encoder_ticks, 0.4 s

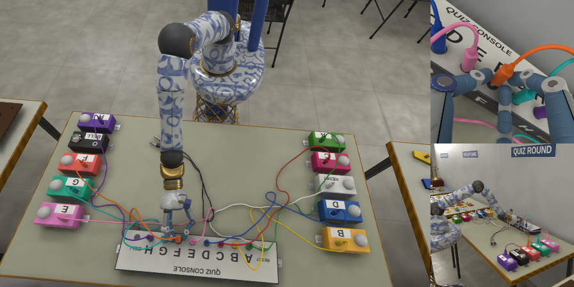R joints 20 59 9 92 -33 -33 100, 764 -81 74, 88 14 -46, 16 -99 1, 17, tips 0 -22 145, 13 9 143, -7 9 142. Torso joints 526. Base. Camera 857 23 844, -49 -1 -87, -7 100 3
2274,2715,2149,3096,1667,1670,3185,17,0,-22,145,13,9,143,-7,9,142,526,0,0,2048

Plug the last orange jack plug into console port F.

2278,2697,2156,3098,1654,1700,3199,16,0,-21,146,13,9,143,-8,9,142,526,0,0,2048
